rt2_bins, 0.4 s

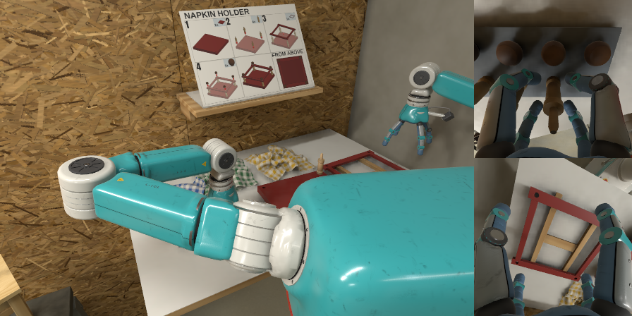R 537 -268 160, 0 1 -100, -1 100 1, 126, tips 0 -73 123, 72 0 123, 0 72 123, -72 0 123. L 316 337 52, -1 0 -100, 69 -72 -1, 46, tips 0 30 123, 29 0 123, 0 -29 123, -30 0 124. Base. Camera -308 307 603, 87 -2 -49, -4 -100 -4

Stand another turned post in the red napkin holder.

0 128 128 128 128 128 128 0 128 128 128 128 128 128 128 128 128 128 128 128 127 128 128 128 128 128 185 128 123 129 124 128 128 128 132 128 133 128 128 128 128 128
